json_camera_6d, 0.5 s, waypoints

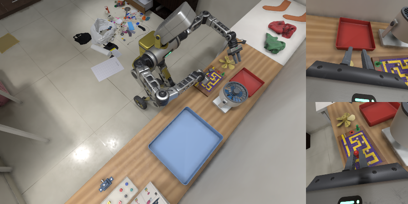R 428 -196 1166, 67 -12 73, 52 78 -35, 12. L 700 -336 1228, 41 88 24, -86 46 -22, 28. Base. Camera 1090, 1 -41 -91
{"right": {"position": [0.428, -0.196, 1.166], "rotation": [0.535, -0.611, -0.584, 0.516, 0.783, -0.347], "gripper": 0.012}, "left": {"position": [0.700, -0.336, 1.228], "rotation": [0.302, 0.113, -0.947, -0.859, 0.464, -0.218], "gripper": 0.028}, "base": [0.000, 0.000, 0.000]}

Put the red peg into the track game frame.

{"right": {"position": [0.554, -0.273, 1.232], "rotation": [0.483, -0.677, -0.555, 0.637, 0.707, -0.308], "gripper": 0.000}, "left": {"position": [0.700, -0.336, 1.228], "rotation": [0.302, 0.113, -0.947, -0.859, 0.463, -0.218], "gripper": 0.028}, "base": [0.000, 0.000, 0.000]}
